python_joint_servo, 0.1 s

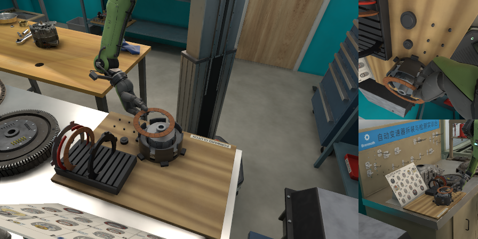R joints -51 36 48 62 -154, 66 -462 121, 97 25 7, 6 1 -100, 0, tips 15 40 124, 23 53 126, 7 53 124, -10 43 56. Torso joints 922. Base. Camera 594 -754 617, -57 49 -66, 60 80 7
arm.servo_j([-0.882, 0.635, 0.837, 1.085, -2.681])
arm.gripper.move(0.000)
arm.move_thumb(0.015, 0.040, 0.124)
arm.move_index(0.023, 0.053, 0.126)
arm.move_middle(0.007, 0.053, 0.124)
arm.move_ring(-0.010, 0.043, 0.056)
torso.move(0.922)
base.move(0.000, 0.000, 0.000)

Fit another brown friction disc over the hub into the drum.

arm.servo_j([-0.752, 0.550, 0.648, 1.198, -2.684])
arm.move_thumb(0.019, 0.063, 0.115)
arm.move_index(0.021, 0.041, 0.121)
arm.move_middle(0.006, 0.044, 0.120)
arm.move_ring(-0.010, 0.042, 0.056)
